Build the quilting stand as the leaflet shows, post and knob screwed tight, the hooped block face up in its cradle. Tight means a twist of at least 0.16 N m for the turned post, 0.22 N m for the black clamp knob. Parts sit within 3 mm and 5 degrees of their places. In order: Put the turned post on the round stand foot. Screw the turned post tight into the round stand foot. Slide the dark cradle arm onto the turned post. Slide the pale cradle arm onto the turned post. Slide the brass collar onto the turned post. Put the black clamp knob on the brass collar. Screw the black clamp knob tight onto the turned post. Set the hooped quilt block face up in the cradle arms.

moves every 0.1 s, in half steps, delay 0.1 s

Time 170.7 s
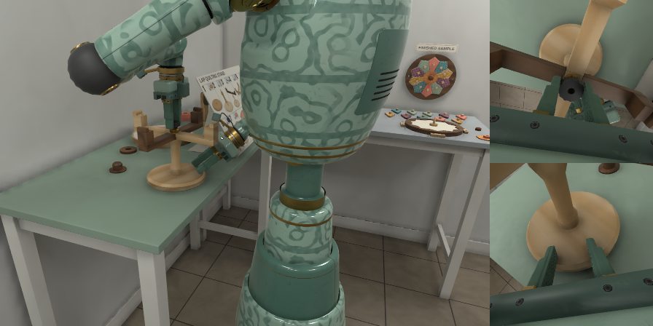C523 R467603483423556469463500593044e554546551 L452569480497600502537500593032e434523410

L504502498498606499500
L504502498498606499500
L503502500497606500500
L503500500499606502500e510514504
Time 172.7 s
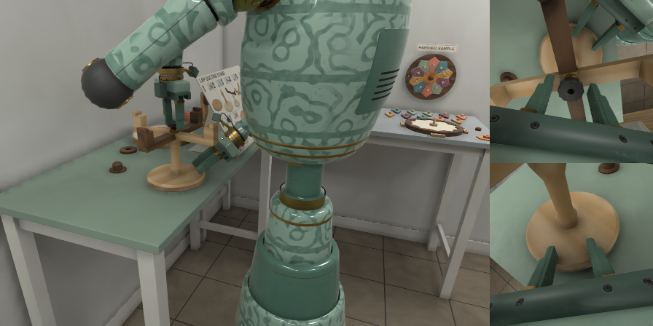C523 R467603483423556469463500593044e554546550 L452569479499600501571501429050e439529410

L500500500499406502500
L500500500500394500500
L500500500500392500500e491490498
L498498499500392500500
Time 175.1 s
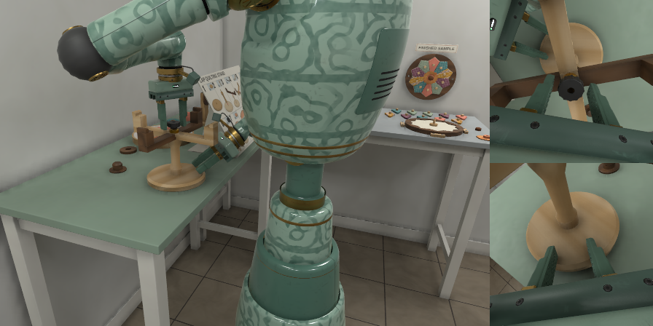C523 R467603483423556469463500593044e554545550 L452570479499600501434500425050e431516410

L500498500500394500500
L500498500500412500500
L500500500500436500500
L500500500500466500500
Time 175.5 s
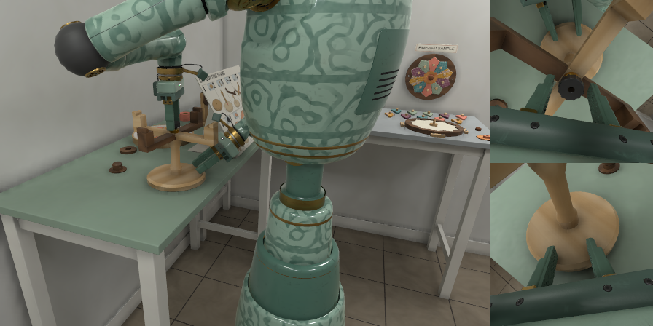C523 R467603483423556469463500593044e554546550 L452569479499600501504501400050e430514410

L500500500500488500500
L500500500
hold
L500498500500502500460
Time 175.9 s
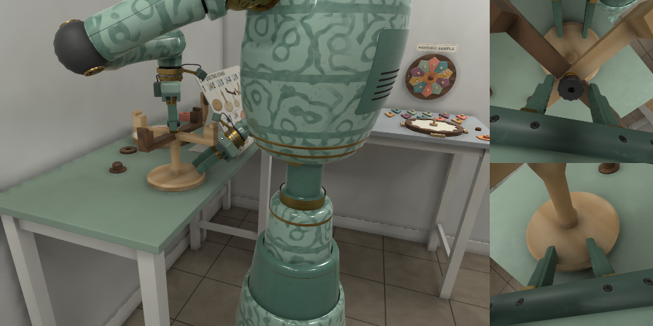C523 R467603483423556469463500593044e554546550 L452570479499600501520501402050e429514410

L500498500500500500460
L500500500500500500462
hold
L500500500500504500500
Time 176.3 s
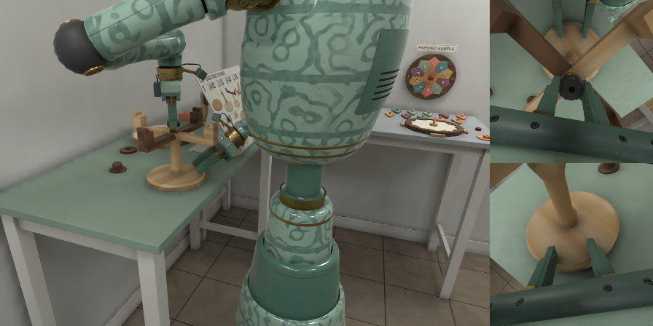C523 R467603483423556469463500593044e554546550 L452569479499600501520501402032e429514410

L500500500500528500500
L500500500500556500500e505510497
L500500500500580500500
L500500500500596500500
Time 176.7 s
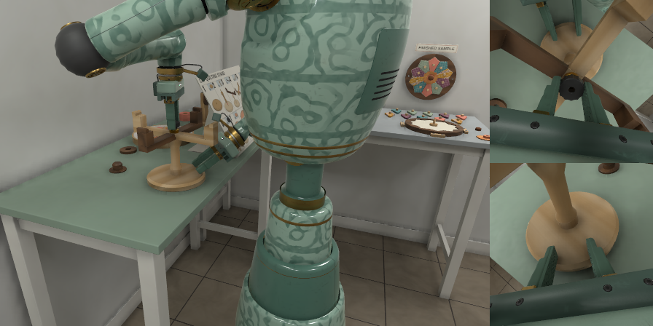C523 R467603483423556469463500593044e554545550 L452569479499600501482501402032e430515410

L500500500500604500500
L500500500501606498500
L500500500501606498500
L500500500500606500500e505514497
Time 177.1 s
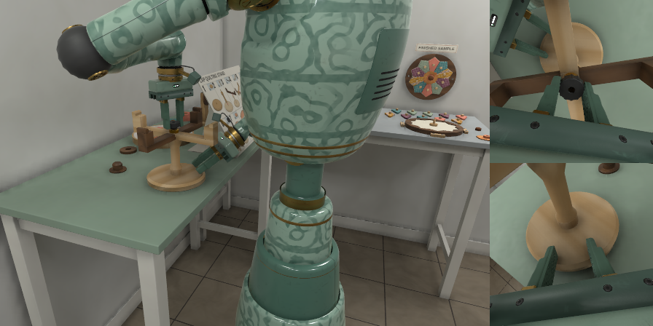C523 R467603483423556469463500593044e554545550 L452569479499600501423499436032e431516410

L500500500501606498500
L500500500501608498500
L500500500501606498500
L500500500501606498500
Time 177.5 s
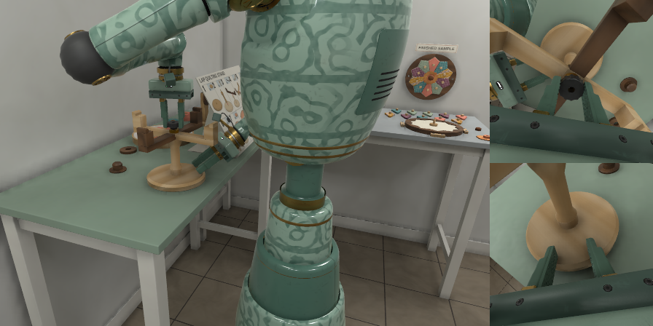C523 R467603483423556469463500593044e554546551 L452570479498600501401498512032e432518410

L500500500501606498500e508512497
L500500500501606498500
L500500500500606497500
L500500500498606499500
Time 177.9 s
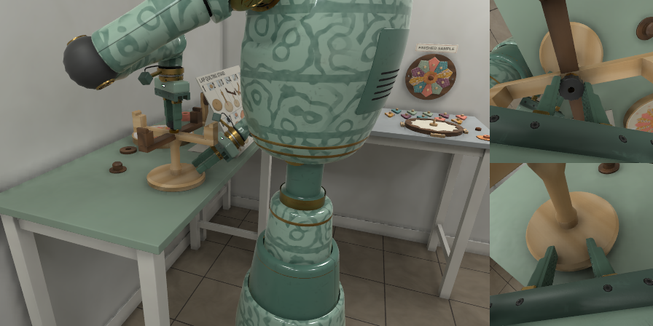C523 R467603483423556469463500593044e554546550 L452570479498600501440498580032e433520409

L500500500500606500500e508512499
L500500500500606500500
L500500500500606500500
L500500500500606500500
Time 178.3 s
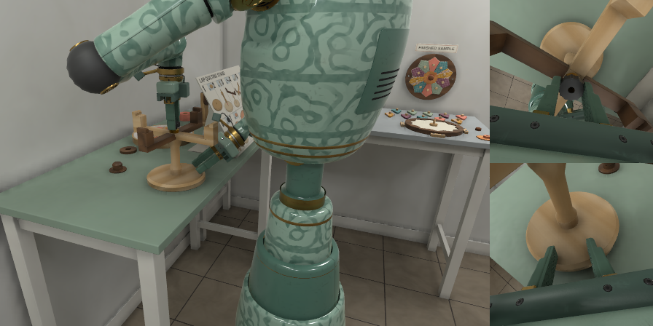C523 R467603483423556469463500593044e554545550 L452570479498600501517499599032e434522409

L499500502500606500500e507514501
L499500502500608500500
L499500502500606500500
L499500502500606500500
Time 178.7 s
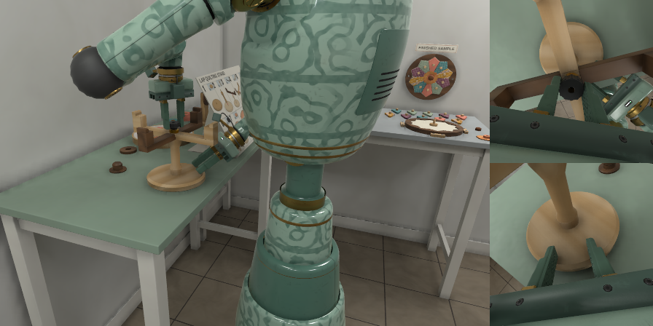C523 R467603483423556469463500593044e554546551 L452570479499600501583501556032e435524409

L500500503500606500500e511514499
L500500503500606500500
L502500501500606500500
L502500501500604500500e510514501
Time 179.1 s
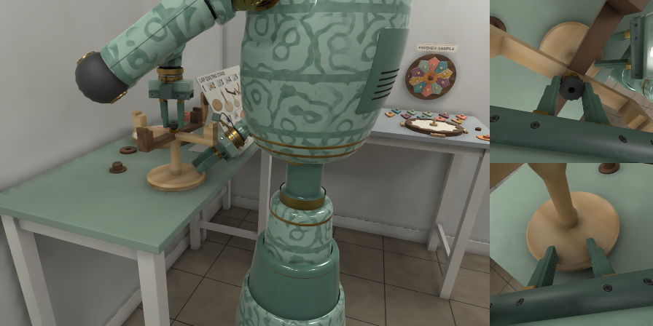C523 R467603483423556469463500593044e554545550 L452570479499600501598502479032e437527409

L502500501500586500500
L502500501500564500500
L502500501500536500500
hold
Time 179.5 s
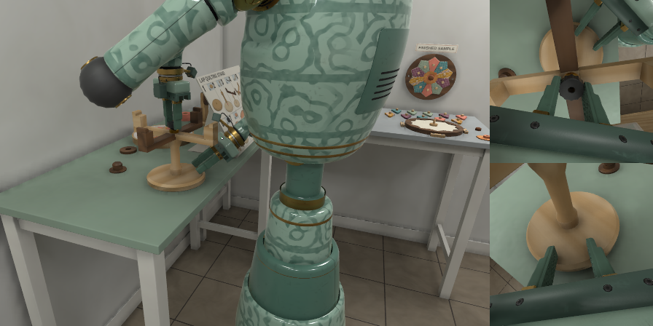C523 R467603483423556469463500593044e554545550 L452570479499600500570501429032e439529409

L502500501500502500500
hold
L502500501500500500518
hold
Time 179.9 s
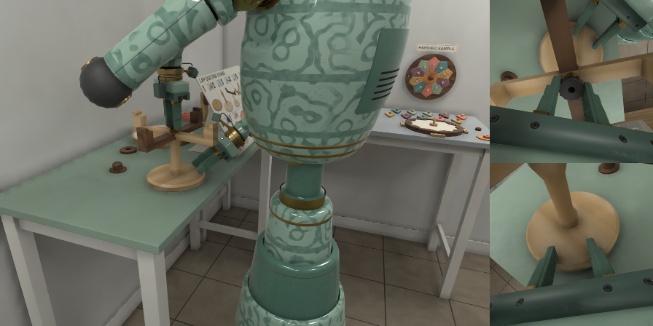C523 R467603483423556469463500593044e554545550 L452570479499600500568501427032e439529409

hold
hold
L500500500500496500500
L500500500500484500500
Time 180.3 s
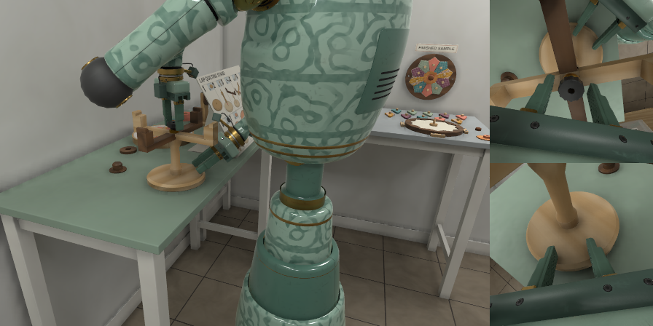C523 R467603483423556469463500593044e554545550 L452570479499600500569501427050e439529410

L500500500502466501500
L500500500502434501500
L500500500500406500500e494494500
L500498500500394500500
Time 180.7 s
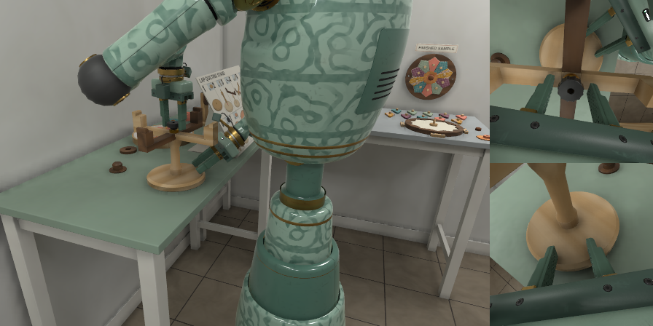C523 R467603483423556469463500593044e554545550 L452570479498600501591502458050e438528409

L499498502500392500500
L498500499500390500500e492490501
L498500499500390500500
L500500500500392500500
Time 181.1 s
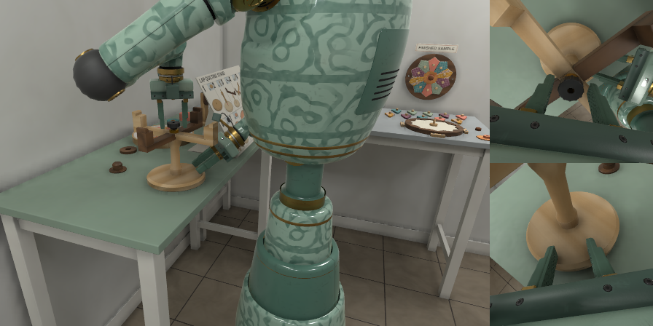C523 R467603483423556469463500593044e554546550 L452570479498600501592501538050e436526409

L500500500500392500500e495490503
L500500500500394500500
L500500500500392500500
L498498499499392502500e495490503
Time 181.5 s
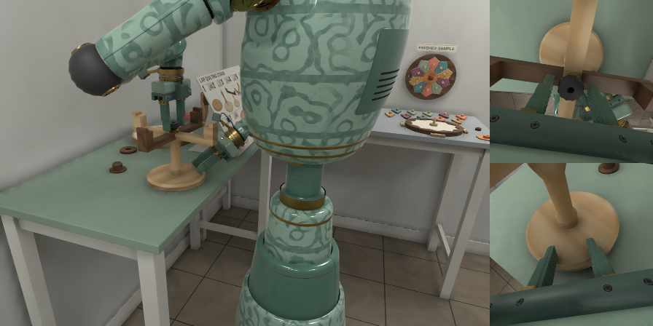C523 R467603483423556469463500593044e554546551 L452570479498600501535500594050e435523410

L498500499499392502500
L500500500500392500500
L500500500500392500500
L500500500500392500500e496494502
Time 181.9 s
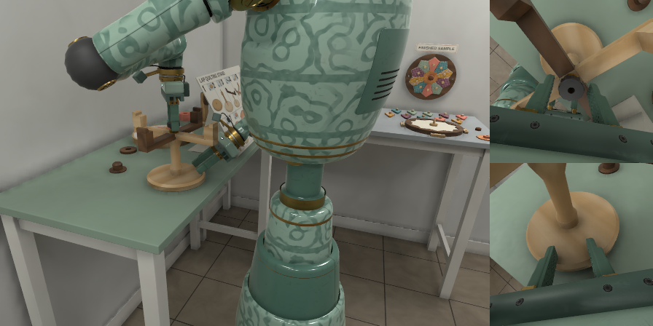C523 R467603483423556469463500593044e554545550 L452570479498600500455499589050e433521410

L500498500500392500500
L500498500500390500500
L500500500500392500500e496492502
L500500500500394500500
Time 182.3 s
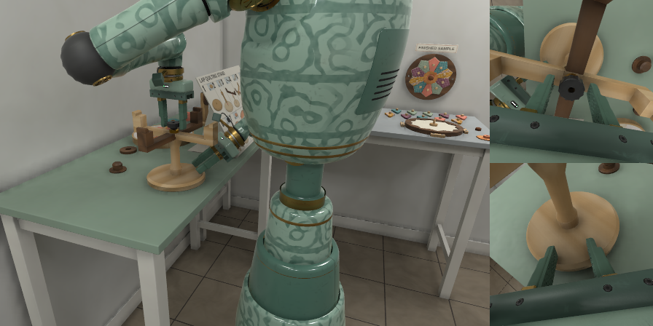C523 R467603483423556469463500593044e554546550 L452570479499600500404499527050e432518410

L500500500500392500500
L500500500500392500500e497494500
L500500500500392500500
L500500500500390500500
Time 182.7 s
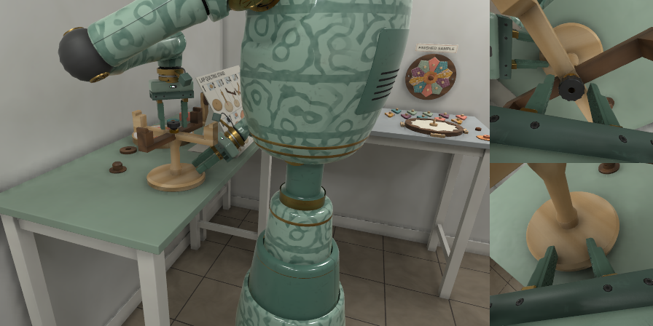C523 R467603483423556469463500593044e554546550 L452570479499600501415499448050e431517410

L500498500500392500500
L500498500500392500500e497496500
L500500500500396500500
L500500500500414500500
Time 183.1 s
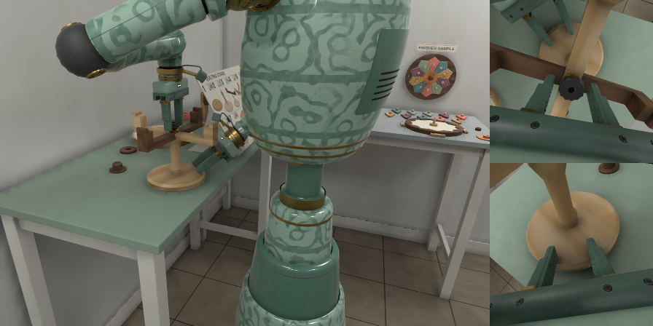C523 R467603483423556469463500593044e554546550 L452570479499600501480501402050e430515410

L498500499500434500500
L500500500500464500500
L500500500500488500500
hold
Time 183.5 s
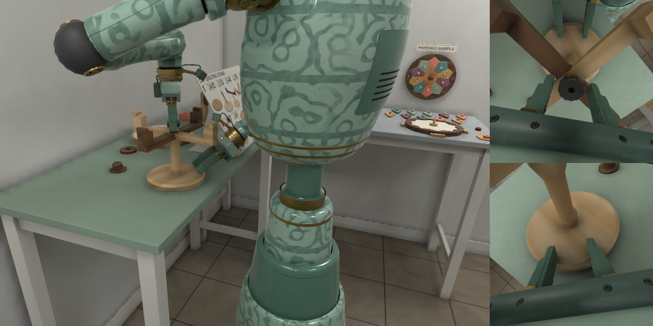C523 R467603483423556469463500593044e554546551 L452570479499600501521501402050e429514410

hold
L500498500500502500460
L500498500500500500460
L500500500500500500462
hold
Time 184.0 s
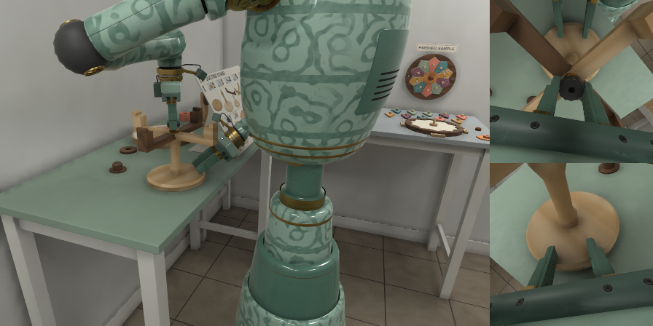C523 R467603483423556469463500593044e554546551 L452570479499600501521501402032e429514410

L500500500500516500500
L500500500500540500500
L500500500500568500500
L500500500500590500500e507512498
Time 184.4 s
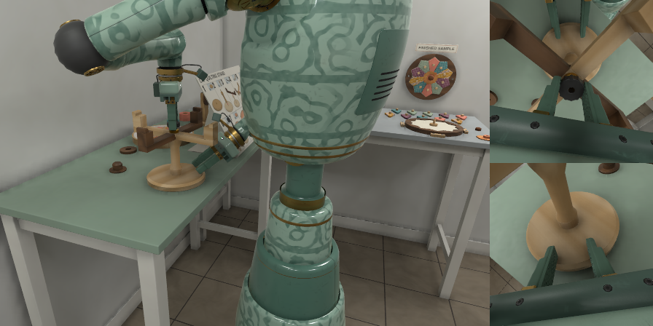C523 R467603483423556469463500593044e554546551 L452570479499600501507501400032e429514411

L500500500500602500500
L500500500501604498500
L500500500501606498500
L502500501501608498500
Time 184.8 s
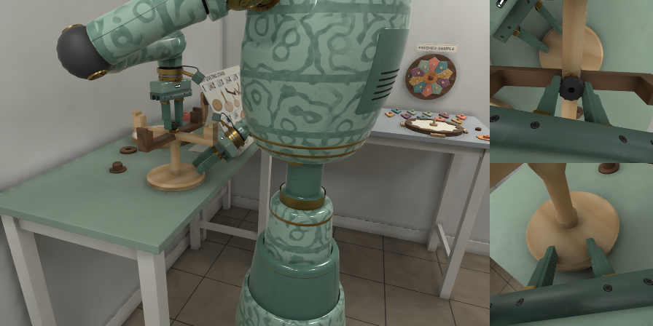C523 R467603483423556469463500593044e554546550 L452570479499600501438500422032e430516410

L502500501501606498500
L500500500501606498500e507514495
L502500501501606498500
L502500501501606498500
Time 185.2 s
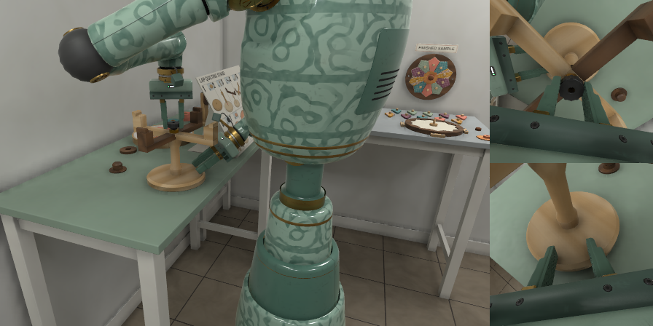C523 R467603483423556469463500593044e554546550 L452570479498600501400498491032e431518410

L502500501501606498500
L502500501501606498500
L502500501500606497500e508512497
L502500501500608497500
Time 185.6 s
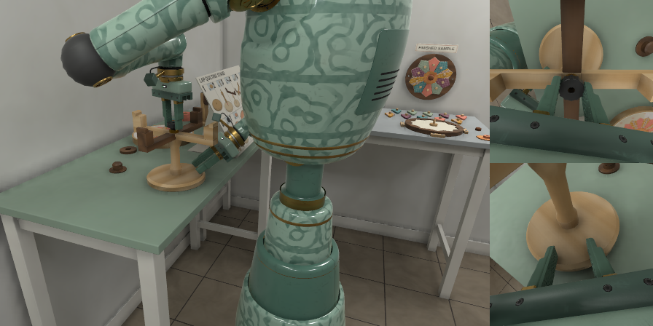C523 R467603483423556469463500593044e554546551 L452570479498600501425498566032e432519410

L502500501500606497500
L502500501500606497500
L502500501500606497500
L502500501500606500500e508514499
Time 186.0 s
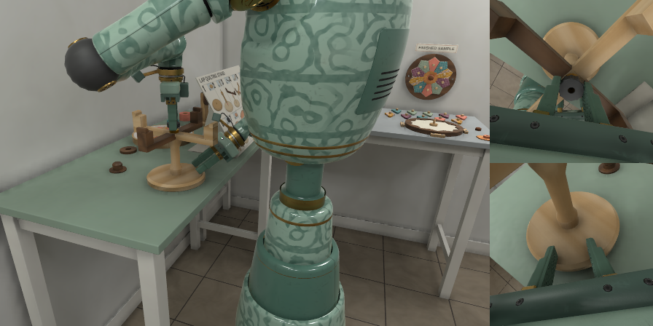C523 R467603483423556469463500593044e554545550 L452570479498600501496499600032e434521409

L502500501500606500500
L502500501500606500500
L502500501500606500500
L502500501500608500500e508514499
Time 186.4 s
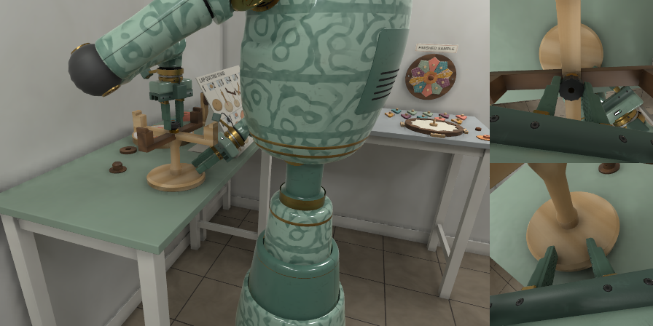C523 R467603483423556469463500593044e554546550 L452570479499600501569500572032e435523409

L502500501500606500500
L502500501500606500500
L502500501501608498500
L502500501501606498500e511514499
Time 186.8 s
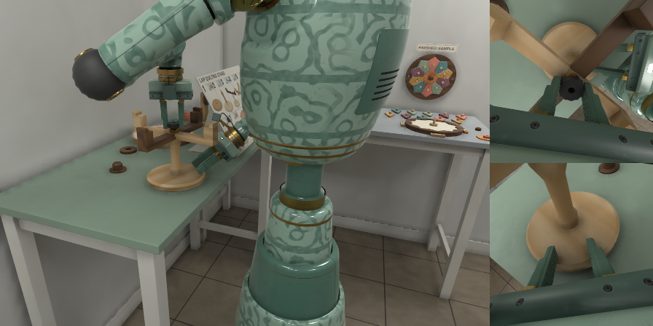C523 R467603483423556469463500593044e554546550 L452570479499600501600501499032e436526409

L502500501500596500500
L502500501501576498500
L502500501501550498500
L502500501501522498500
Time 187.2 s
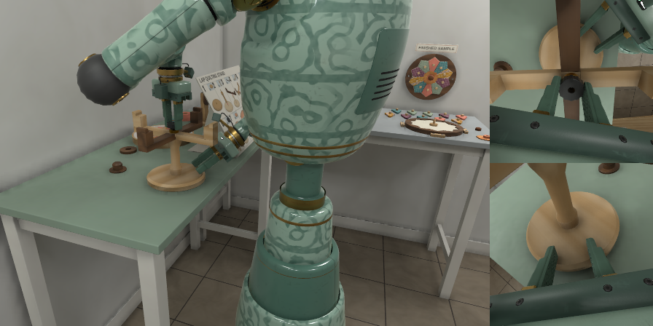C523 R467603483423556469463500593044e554545550 L452570479499600500576501435032e438528409

hold
hold
L502500501501500498518
hold
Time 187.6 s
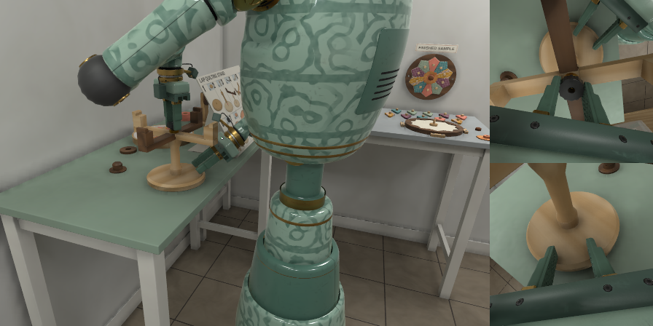C523 R467603483423556469463500593044e554545550 L452570479498600501569501427032e438528409

hold
hold
L500500500500496500500
L500500500500472500500
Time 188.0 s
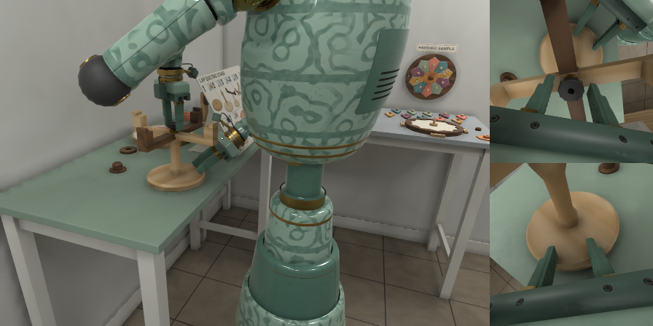C523 R467603483423556469463500593044e554546550 L452570479499600501569501427050e438528409

L500500500500446500500
L498498499499420502500e496496502
L500498500500402500500
L500500500500396500500
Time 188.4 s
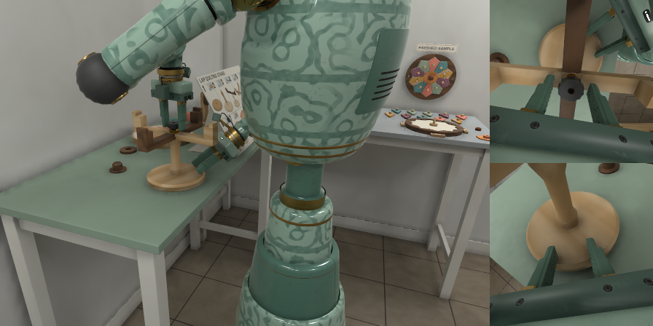C523 R467603483423556469463500593044e554546550 L452570479499600501591502458050e437527409

L498500499500394500500
L499500502500392500500e494492500
L500500500500394500500
L500500500499394502500
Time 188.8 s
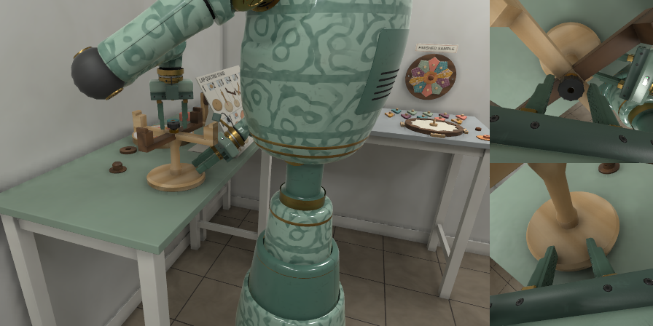C523 R467603483423556469463500593044e554546550 L452570479499600501593501537050e436525409

L500500500499394502500
L500500500500394500500e496494502
L498498499500394500500
L498498499500394500500
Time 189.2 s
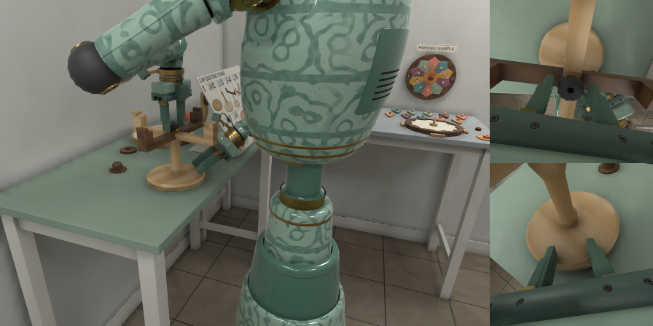C523 R467603483423556469463500593044e554546550 L452570479498600501538500593050e434523410

L500500500500394500500e496492502
L500500500500392500500
L500500500500392500500
L500500500499394502500e496494502
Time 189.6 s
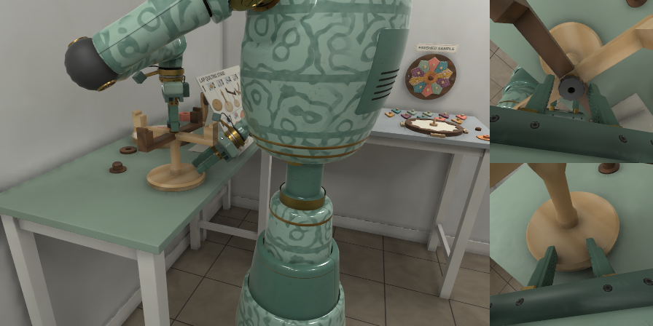C523 R467603483423556469463500593044e554546550 L452570479498600501458499591050e433520410

L500500500500396500500
L500500500500394500500
L500500500500394500500
L500498500500394500500
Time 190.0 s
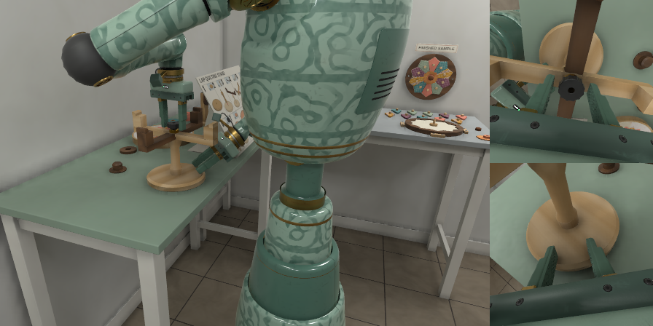C523 R467603483423556469463500593044e554545550 L452570479498600500405498533050e432518410

L500498500500394500500e497496500
L500500500500394500500
L500500500500394500500
L500498500500394500500
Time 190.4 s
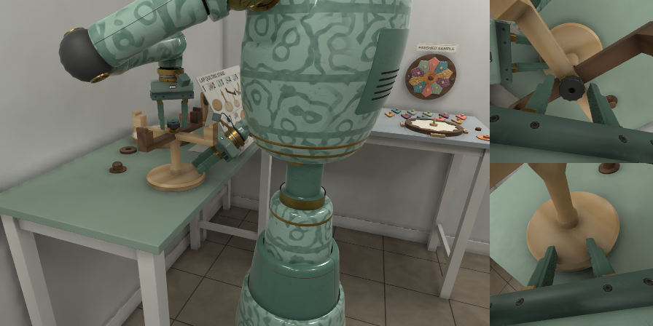C523 R467603483423556469463500593044e554546550 L452570479499600500411499454050e431517410

L501500498500394500500e497496500
L500500500500394500500
L500500500500396500500
L498500499500414500500
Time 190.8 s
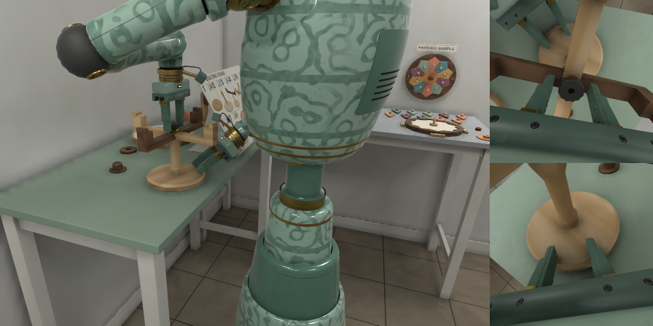C523 R467603483423556469463500593044e554546551 L452570479499600500472500404050e430515411

L500500500500436500500
L500498500500464500500
hold
L500500500
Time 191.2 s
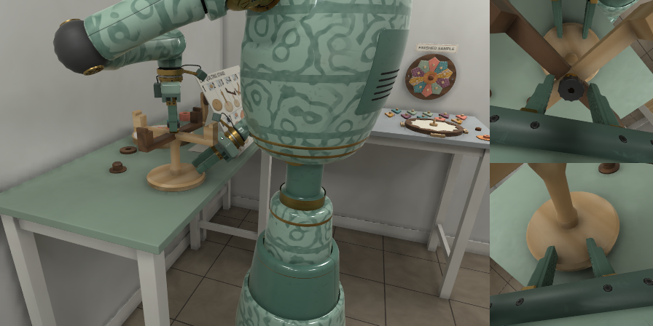C523 R467603483423556469463500593044e554546551 L452570479499600501522501402050e429514411

hold
hold
hold
L500500500500500500460
L500500500500500500460
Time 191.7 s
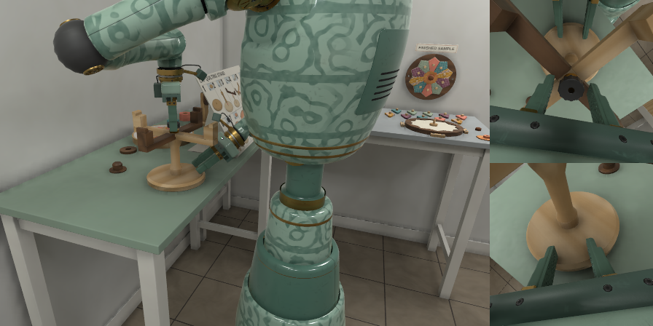C523 R467603483423556469463500593044e554546551 L452570479499600501522501402050e429514411

L500500500500500500460
hold
L500500500500514500500
L500500500500540500500e505508497
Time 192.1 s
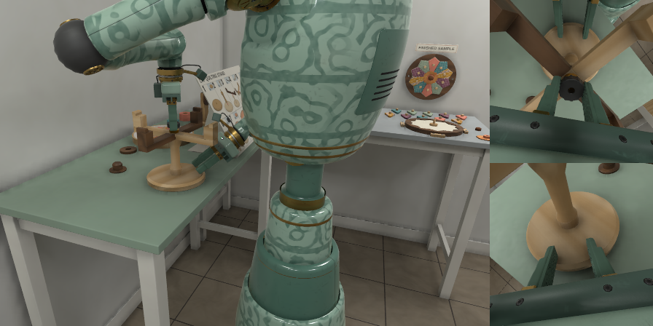C523 R467603483423556469463500593044e554546551 L452570479499600501520501402032e429514411

L500500500500564500500
L500500500500580500500
L500500500501588498500
L500500500501592498500
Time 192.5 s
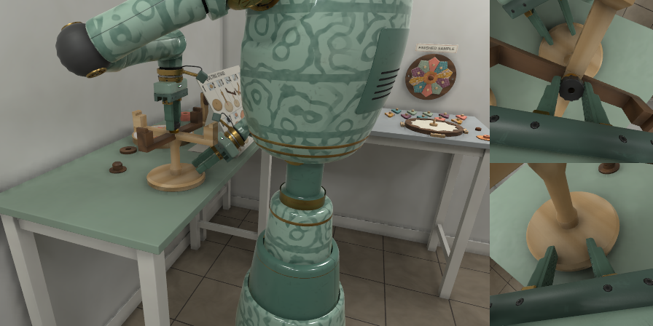C523 R467603483423556469463500593044e554545550 L452570479499600500470500405032e430515411

L500500500501590498500
L500500500501590498500e505512497
L500500500501590498500
L502500501501592498500
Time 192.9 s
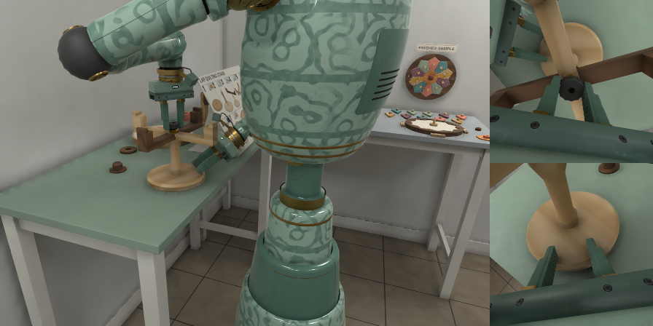C523 R467603483423556469463500593044e554546550 L452570479498600500416499446032e431516410

L502500501501590498500
L502500501501590498500
L502500501500592497500
L502500501500590497500e507512495
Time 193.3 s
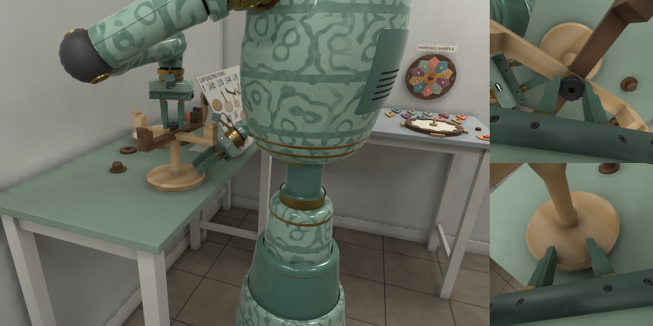C523 R467603483423556469463500593044e554546550 L452570479498600501401498513032e431517410

L502500501501584496500
L502500501500572497500
L502500501500562497500
L502500501500554497500
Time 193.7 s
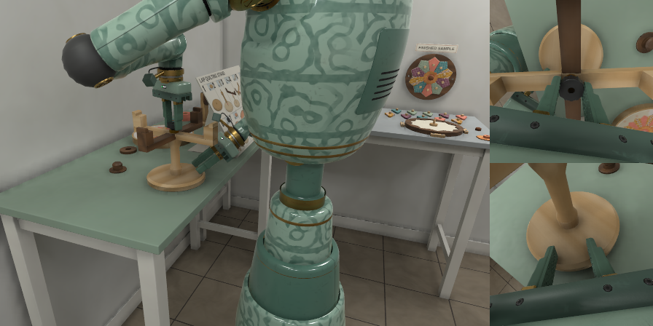C523 R467603483423556469463500593044e554545550 L452570479498600501425498566032e432519410

L502500501500548497500
L502500501500546497500
L502500501498542499500
L500500500498536499500
